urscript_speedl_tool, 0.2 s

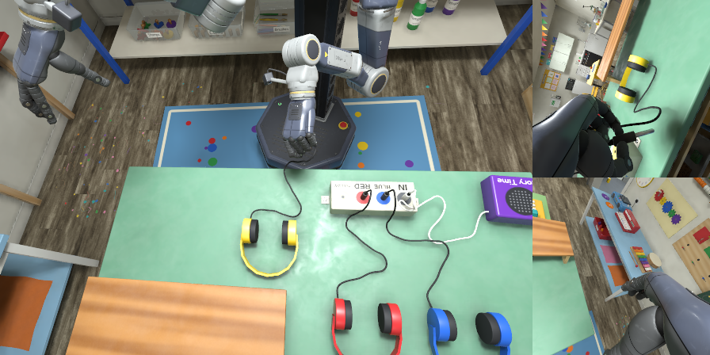R -404 398 351, 0 100 0, -78 0 -63, 96, tips 15 -12 123, 21 106 124, 4 106 125, -13 107 122, -28 104 102. L 30 661 354, 32 89 -33, 46 16 87, 2, tips 17 -34 107, 18 -57 109, 7 -45 63, -10 -43 57, -22 -42 51. Base. Camera 765, -10 91 40, 99 11 0

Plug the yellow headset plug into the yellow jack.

speedl(in_tool([0.000, 0.000, 0.000, 0.00, 0.00, 0.00]), a=5) # right
rq_move(0) # right
set_thumb([0.000, 0.000, 0.000]) # right
set_index([0.000, 0.000, 0.000]) # right
set_middle([0.000, 0.000, 0.000]) # right
set_ring([0.000, 0.000, 0.000]) # right
set_little([0.000, 0.000, 0.000]) # right
speedl(in_tool([-0.077, 0.012, -0.001, 0.10, -0.67, 0.34]), a=5) # left
rq_move(254) # left
set_thumb([0.000, 0.000, 0.000]) # left
set_index([0.000, 0.000, 0.000]) # left
set_middle([0.000, 0.000, 0.000]) # left
set_ring([0.000, 0.000, 0.000]) # left
set_little([0.000, 0.000, 0.000]) # left
set_base([0.000, 0.000, 0.00])
